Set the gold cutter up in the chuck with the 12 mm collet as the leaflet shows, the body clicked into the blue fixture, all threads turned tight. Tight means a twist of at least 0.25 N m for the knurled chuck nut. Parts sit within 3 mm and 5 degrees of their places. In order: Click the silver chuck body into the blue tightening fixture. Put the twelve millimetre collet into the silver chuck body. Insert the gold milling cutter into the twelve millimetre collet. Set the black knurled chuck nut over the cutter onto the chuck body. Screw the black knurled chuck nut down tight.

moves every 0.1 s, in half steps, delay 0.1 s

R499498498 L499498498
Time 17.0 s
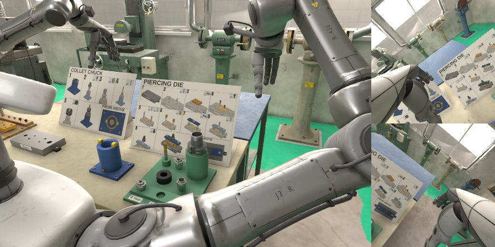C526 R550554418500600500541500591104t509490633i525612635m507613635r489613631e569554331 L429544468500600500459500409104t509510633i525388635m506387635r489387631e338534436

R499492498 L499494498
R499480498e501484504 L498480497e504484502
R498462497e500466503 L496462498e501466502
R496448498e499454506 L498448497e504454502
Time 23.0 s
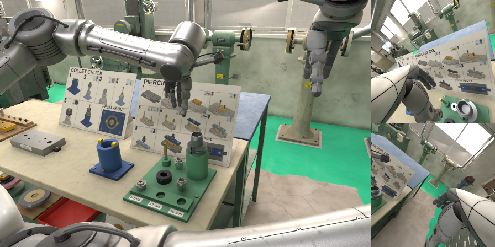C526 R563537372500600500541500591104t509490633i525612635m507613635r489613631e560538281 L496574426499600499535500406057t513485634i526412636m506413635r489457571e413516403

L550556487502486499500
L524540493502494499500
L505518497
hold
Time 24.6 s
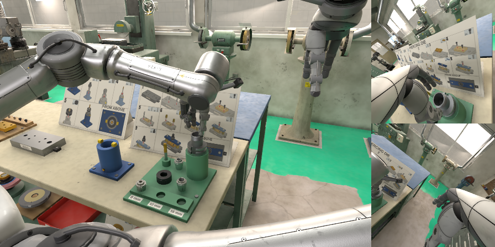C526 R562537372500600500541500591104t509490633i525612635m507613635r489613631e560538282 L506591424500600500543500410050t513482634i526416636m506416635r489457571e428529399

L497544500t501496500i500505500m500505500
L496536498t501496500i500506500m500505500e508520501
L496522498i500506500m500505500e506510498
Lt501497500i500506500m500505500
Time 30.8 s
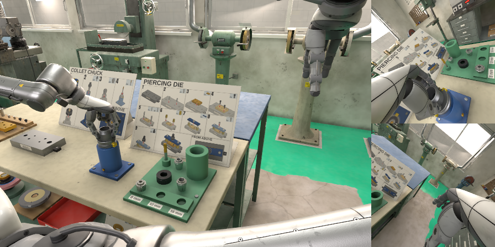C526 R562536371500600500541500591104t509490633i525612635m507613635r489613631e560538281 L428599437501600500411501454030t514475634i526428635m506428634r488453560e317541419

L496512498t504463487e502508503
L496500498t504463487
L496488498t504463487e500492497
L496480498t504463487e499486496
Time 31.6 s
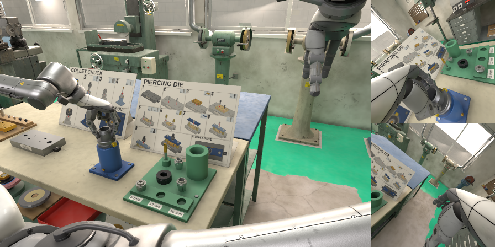C526 R562537372500600500541500591104t509490633i525612635m507613635r489613631e560538281 L428599438500600499411500454031t514475634i527428636m506428635r488453560e316540418

L498490497t503472492i497515496m500513495
L498492497t501490498i499505499m500504499
L499494498t500500499i500499500m500499500
Lt500501500
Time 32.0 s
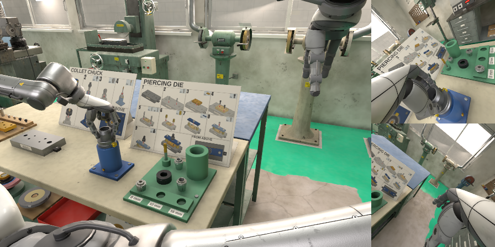C526 R562537372500600500541500591104t509490633i525612635m507613635r489613631e560538281 L428599438501600499411500454032t514475634i526427636m506427636r488453560e316540418

Lm500499499
Lt500500499i500499500
L496498498t500502500i500497500m500497500
L496482498t499504499i500493499m500494500r500502503
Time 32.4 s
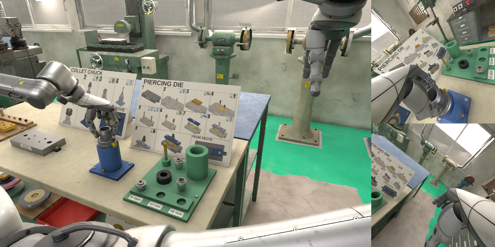C526 R562537372500600500541500591104t509490633i525612635m507613635r489613631e560538281 L428598438501600499411500454036t514478634i527426636m506426635r488453560e317540418

L498462497t499505500i499492499m500492500r500501505
L502452496t500502500i499495500m501495500r500501506e508472494
L512452496500498500500r501501506
L536464496500494500500t500498500r501501505
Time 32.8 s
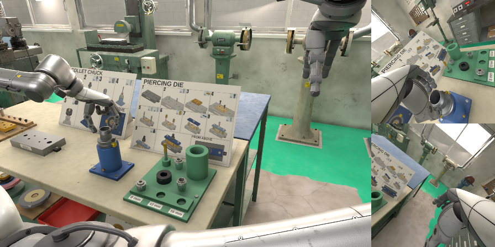C526 R562537372500600500541500591104t509490633i525612635m507613635r489613631e560538281 L429591437501600499411500454048t513482634i526418635m506418635r489454565e318535417

L564480493500492500500r500502504
L587498492500488500500r500501503
L601510489502486499500
L602520488502484499500e614506536
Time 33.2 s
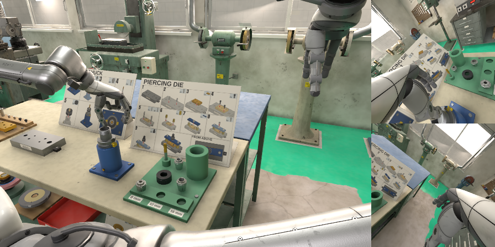C526 R562537372500600500541500591104t509490633i525612635m507613635r489613631e560538281 L444588436500600499415500448046t514480634i526418636m507418635r489456571e334534424

L601524487502484499500
L599528488502484499500
L598534489502484499500
L596540490502484499500
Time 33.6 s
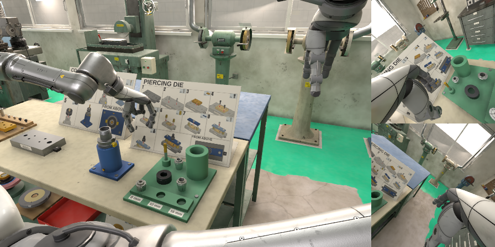C526 R562537372500600500541500591104t509490633i525612635m507613635r489613631e560538281 L462592434500600499420499440046t514480634i526418636m507418635r489456571e352536428

L593544490502484499500e611528504
L586550490502486499500e605530499
L576550492503488498500
L553548494503490498500
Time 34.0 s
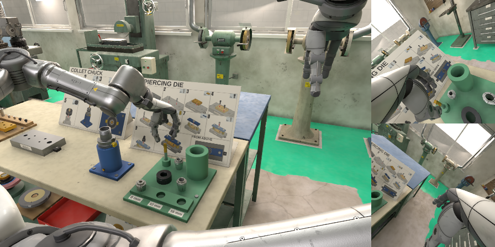C526 R562537372500600500541500591104t509490633i525612635m507613635r489613631e560538281 L485603433499600499428499431046t514480634i526418636m507418635r489456571e379543429

L528540497502494499500
L509522499
hold
hold
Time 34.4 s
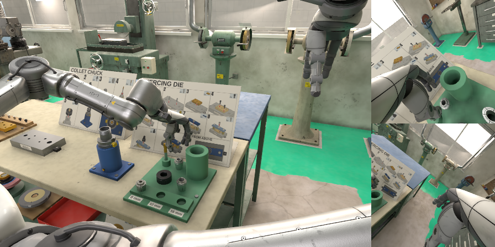C526 R562537372500600500541500591104t509490633i525612635m507613635r489613631e560538281 L491609432500600500431500428046t514480634i526418636m507418635r489456571e384546429

hold
L497518500t500499500i500503499m500501500
L496538501t501496500i500505499m500504500
L496552501i500504500
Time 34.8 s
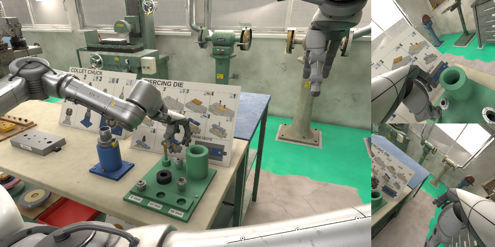C526 R562537372500600500541500591104t509490633i525612635m507613635r489613631e560538281 L491612432500600500430500428044t514480634i526420635m507419635r489456571e384549430

L497552500i500501500m500501500e505534504
L499544498t500501500m500501500e508528501
L499534498t500498500i500503500m500504500e504526502
L497520500t500497500i500504500e506520501
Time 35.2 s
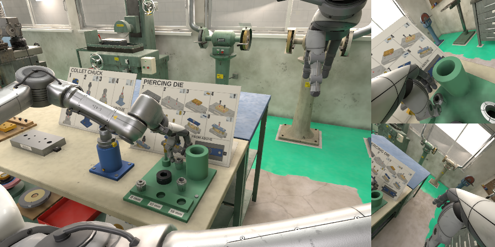C526 R562537372500600500541500591104t509490633i525612635m507613635r489613631e560538281 L491622432500600500430500428039t514477634i526422635m507422635r489456571e385555430

Lm500505500e503510500
Lt501497500i500504500m500505500
Lt500497500i500504500m500505500
Lt501497500i500504500m500505500
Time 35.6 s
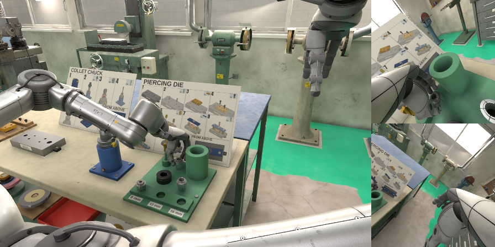C526 R562537372500600500541500591104t509490633i525612635m507613635r489613631e560538281 L491624432500600500430500428031t515474634i526426635m507427635r489456571e385556430

Lt500502500i500504500m500505500
Li500504500m500500499
Li500504500m500499500
Li500505500
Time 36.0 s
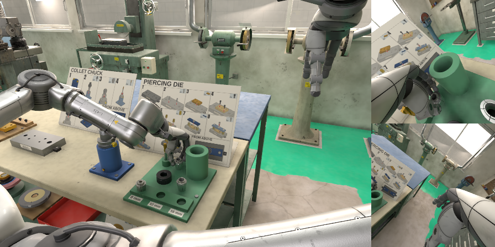C526 R562537372500600500541500591104t509490633i525612635m507613635r489613631e560538281 L491624433500600500430500428028t514476634i526432635m507431635r489456571e385556430

Lt501492499i499502499m500504499r500500499
Lt501489498i499503498m500506498r500500497
Lt501489498
Lt501489498i499506498m500505498r500500497
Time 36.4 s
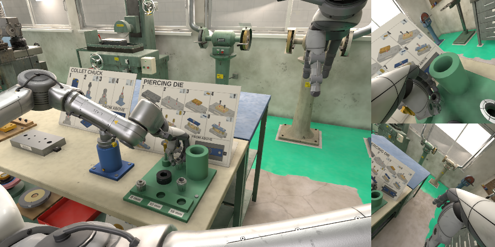C526 R562537372500600500541500591104t509490633i525612635m507613635r489613631e560538281 L490624432500600500430500428025t515473634i526432635m507432635r489456568e385556430

Lt501488497i499507498m500506498r500500497
Lt501486497i499508498m499507498r500500497
Lt501486497r500500497
Lt500486497r500499497
Lt500486497r500499497
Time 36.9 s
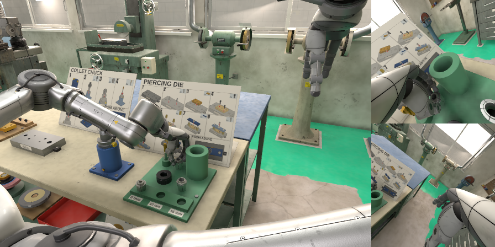C526 R562537372500600500541500591104t509490633i525612635m507613635r489613631e560538281 L491624432500600500431500428024t515473634i526433635m506433635r489456565e385556430

Lt500486497r500499497
Lt500486497
Lt500486497r500499498
L496480498t500486497
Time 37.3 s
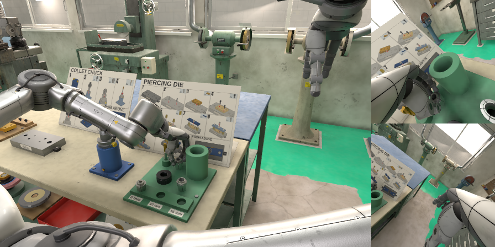C526 R562537372500600500541500591104t509490633i525612635m507613635r489613631e560538281 L491624432500600500430500428024t515473634i526433635m506433635r489455561e385556430

L496456498t500486496r500499499
L496428498t500485496m500507497e498454494
L494414499500496500500t500483496i498508498m500508497e494442492
L480414500500484500500t500481495i498510497m500509496e491444491
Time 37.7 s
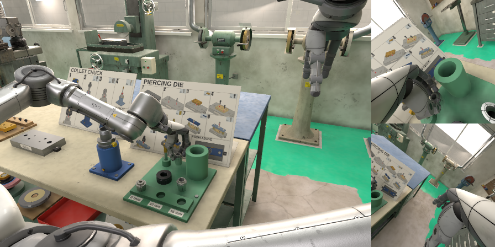C526 R562537372500600500541500591104t509490633i525612635m507613635r489613631e560538281 L490614432500600500431500428024t515473634i526433635m506433635r489454560e384548430

L462422502500472500500t500480495m500510496e484448492
L448436503500464500500t500480495
L442444505500460500500t500480495
L439452504500460500500t500480495
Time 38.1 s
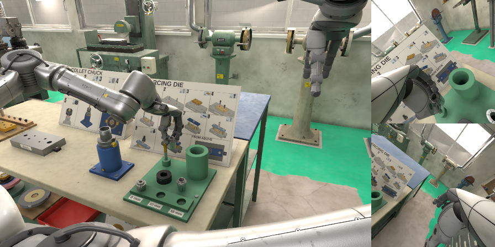C526 R562537372500600500541500591104t509490633i525612635m507613635r489613631e560538281 L484601433501600500444500417023t515473634i526433635m507433635r489454560e380540428

L436456507500460503500t500480495
L435460505500458503500t500480495
L434462503500458503500t500480495e479464491
L432464504501460502500t499480494e476466490
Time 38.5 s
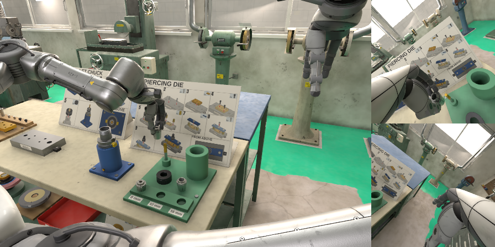C526 R562537372500600500541500591104t509490633i525612635m507613635r489613631e560538281 L472592434501600500470500405023t515473634i526433635m507433635r489454560e375533427

L430466506501460502500t499480494e476468490
L429470507498458501500t499480494
L429472507498458501500t499480495
L429474507500458503500t499480495
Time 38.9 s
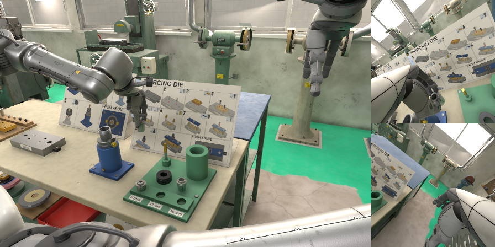C526 R562537372500600500541500591104t509490633i525612635m507613635r489613631e560538281 L456585435501600500502500400023t515472634i526433635m507433635r489454560e366525425

L427476505500460503500t499480495e474466484
L426478506500460503500t499480494e471452477
L426480506501460502500t499480494e471450474
L425488505500460503500t499480494e471454474
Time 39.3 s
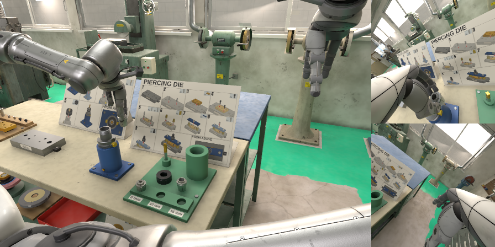C526 R562537372500600500541500591104t509490633i525612635m507613635r489613631e560538281 L441580437501600500530500405023t515473634i526433635m507433635r489454560e359517421

L426498506498464501500t499480494e469470481
L442510505498474501500t499480494
L464522504501486502500t498480494
L482520503t498480494
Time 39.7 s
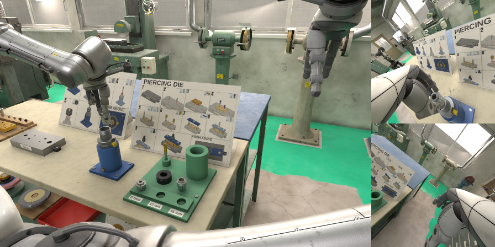C526 R562537372500600500541500591104t509490633i525612635m507613635r489613631e560538281 L429581438501600500550500413023t515472634i526433635m507433635r489454560e353514418

Lt498480494
L496500498498500501500t498480494
Lt498480494
Lt498480494
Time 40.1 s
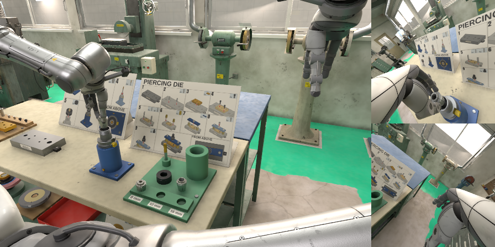C526 R562537372500600500541500591104t509490633i525612635m507613635r489613631e560538281 L428583438500600500551500414023t515472634i526433635m507433635r489454560e353514419

L498506497t498480494
L499516496t498480494
L498522497t498480494
L498526497t498483495i499508497m500509496
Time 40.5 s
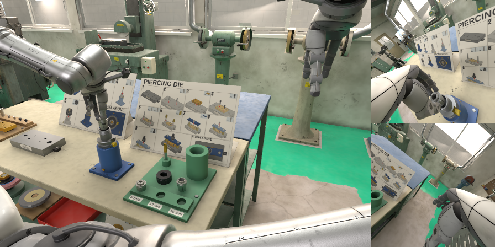C526 R562537372500600500541500591104t509490633i525612635m507613635r489613631e560538281 L428585438500600500551500414023t515472634i526433635m507433635r489454560e354515419

L496526498t499493498i500503499m500504498
L496522498t500501500i500499500m500499500
L496514498
Li499499500m500499500
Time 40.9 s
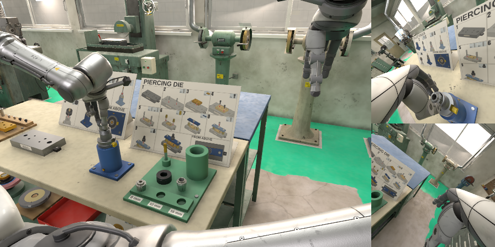C526 R562537372500600500541500591104t509490633i525612635m507613635r489613631e560538281 L428591438500600500551500414026t515474634i526432635m507432635r489454560e355518421

Lt500500499i500499500m500499500
L497500500t500502500i500498500m500497501
L497488500t499505500i500492500m500491501r500501502
L497470500t499508501i500489500m500484501r500501506
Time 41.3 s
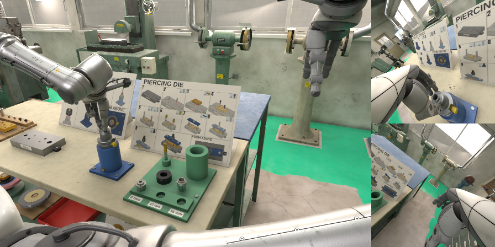C526 R562537372500600500541500591104t509490633i525612635m507613635r489613631e560538281 L428591438500600500551500414029t514475634i526430635m507431635r489454560e355518421

L497460500i500490500r500502508
L498460497t500503500m500494500r500502507
L498472497t500499500m500500499r500501505
L497488500m500502500
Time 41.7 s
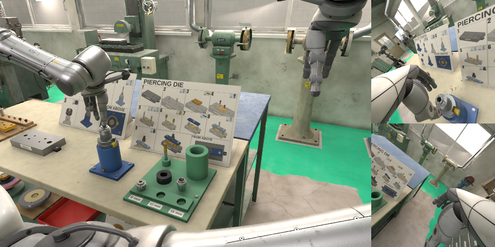C526 R562537372500600500541500591104t509490633i525612635m507613635r489613631e560538281 L428583438500600500551500414048t513482634i526418635m507417635r489456569e353514419

Lr500500502
hold
hold
Lt499502500i499497501m500503499
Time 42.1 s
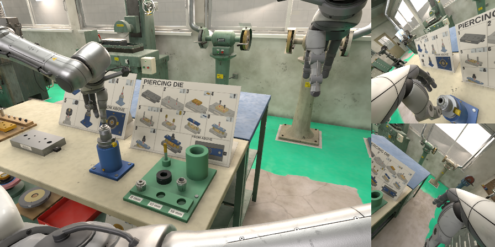C526 R562537372500600500541500591104t509490633i525612635m507613635r489613631e560538281 L428583438500600500551500414046t514480634i526418635m507419635r489457571e353514419

Lt498510501i497488502m499517489
Lt497521501i495478501m499528472
Lt496523500i494478499m500530456
Lt497520497i496483497m499516460
Li497490498m500506477
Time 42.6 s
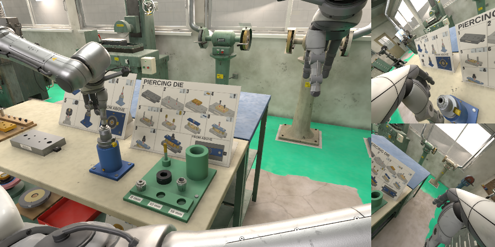C526 R562537372500600500541500591104t509490633i525612635m507613635r489613631e560538281 L428583438500600500551500414064t510503635i520395636m505451598r489457571e353514419

Li497495499m501501490
Lm501501495
Lt500497500i498501500
L504488499t501494501i499504501
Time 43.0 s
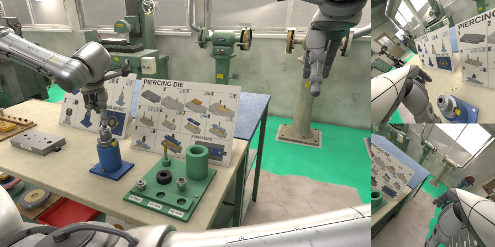C526 R562537372500600500541500591104t509490633i525612635m507613635r489613631e560538281 L428583438500600500551500414073t509510633i517388634m506453581r489457571e353514419

L516478498t501491501i499507501
L542480497t502490501i500510501e547484493
L568492498t502489500i500510500e576474485
L586506500t502489500i500510500e594484487
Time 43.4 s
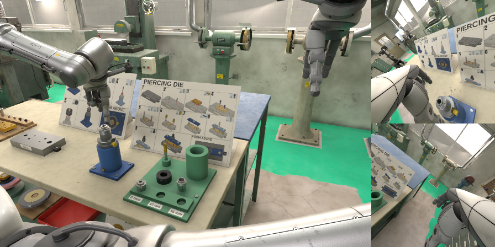C526 R562537372500600500541500591104t509490633i525612635m507613635r489613631e560538281 L432580438500600500551500414060t510501634i516396636m507453580r489457571e358512418

L594516501502500499500t502489500i500510500e600504495
L596526500t502489500i500511500
L593532500t502489500i500511500
L590540499t502490500i500511500
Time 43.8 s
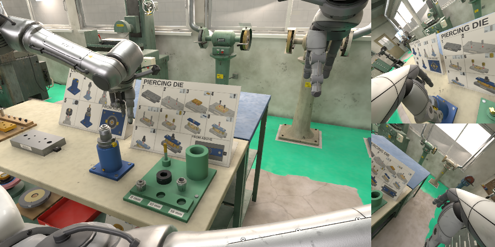C526 R562537372500600500541500591104t509490633i525612635m507613635r489613631e560538281 L454584438499600500551500414037t513485634i516411636m507453580r489457571e383513416

L588544499t501492500i500511500
L582550501t501493500i500511500
L572554500t501494500i500506500
L550552498t500498501e559540492
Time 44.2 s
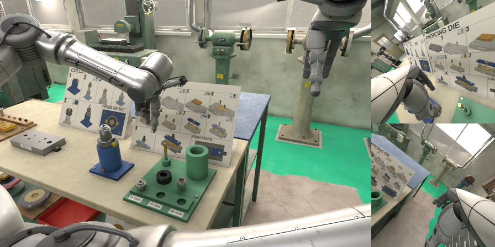C526 R562537372500600500541500591104t509490633i525612635m507613635r489613631e560538281 L470592438499600500551500414022t514476634i516423636m507454580r489457571e397520415

L526542499t500498500i501507499m500499499r500500499
L507524500t500501500i500502500m500499500r500500501
Lt500497500i499502500r500500501
L499500498t501494499i500504499r499500500
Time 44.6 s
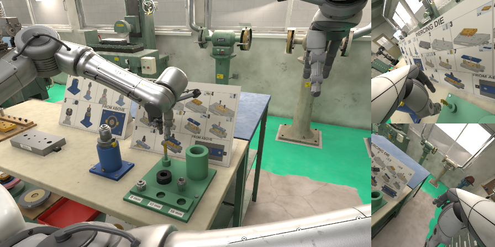C526 R562537372500600500541500591104t509490633i525612635m507613635r489613631e560538281 L478601438500600500551500414017t515473634i517428635m507453580r489457571e405526415

Lt500499500i499500500r500500499
Lt500499500i500501500
L497510500t500498500i499501500
L497524500i500503499
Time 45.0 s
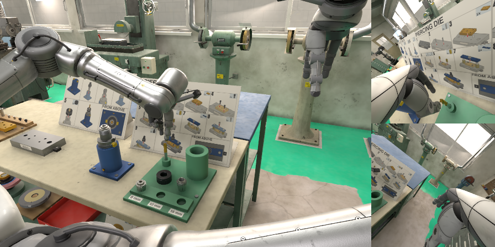C526 R562537372500600500541500591104t509490633i525612635m507613635r489613631e560538281 L478601438500600500551500414014t515471634i516429635m507453580r489457571e405526415

L497536500t500500501i500501500r500500501
L497538500t500501500i500499500
L497536500t500497499i500503499r500500499
L499534498t500498499i500499500r500499500
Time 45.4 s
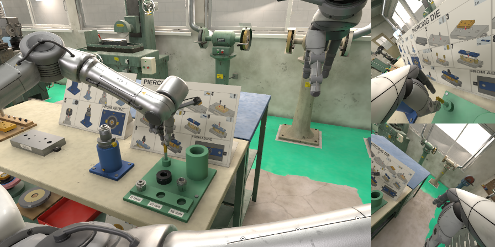C526 R562537372500600500541500591104t509490633i525612635m507613635r489613631e560538281 L478608439500600500551500414012t515469635i516430635m507453580r489457571e406530416

L498532497t501496500i500503500r500500501
L498528497i500501501r500500501
L497518500i500503501
L497506500t500497500i500504500
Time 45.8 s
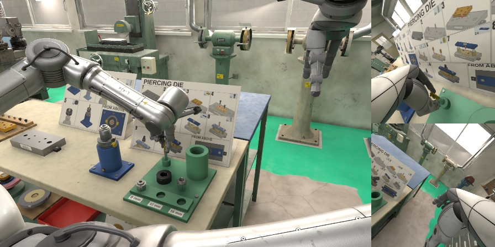C526 R562537372500600500541500591104t509490633i525612635m507613635r489613631e560538281 L479616438500600500551500414007t516465634i517432635m507453580r489456572e407535417

Lt500497500i500505500
Lt501497501i501506500
Lt501497500i501505500
Lt500499500i500502500
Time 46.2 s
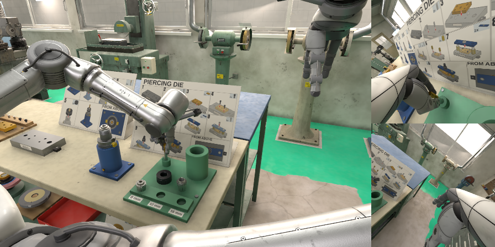C526 R562537372500600500541500591104t509490633i525612635m507613635r489613631e560538281 L479616438500600500551500414002t516463634i517437636m507453580r489456572e407535417

Lt501495498i501505498m500500499r500500499
Lt501491497i501509496m500500496r500500497
Lt501488496i502511496
Lt501489496m500500497r500500497
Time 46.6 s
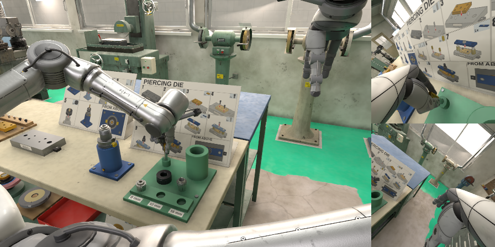C526 R562537372500600500541500591104t509490633i525612635m507613635r489613631e560538281 L479616438500600500551500414000t516462634i517439635m507452578r489456570e407535417

L497496500t501489497m500500497r500500497
L497480500t501490497i502511496m500500497r500500497
L497460500t501490497m500500497r500500497e497478492
L493440497t501489497m500500497r500500497e493466490
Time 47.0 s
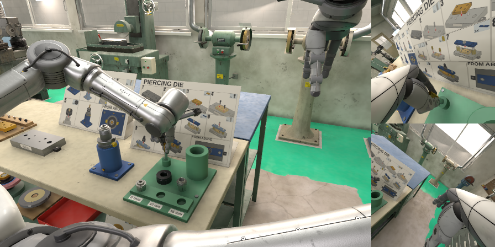C526 R562537372500600500541500591104t509490633i525612635m507613635r489613631e560538281 L479614439500600500551500414000t517461634i518438635m507452574r489456566e407533416

L488430497e486462490
L469422498t501489496m500500497r500499497e468456496
L446418500e447450501
L428418500t501489496m500500497r500499498e429446504
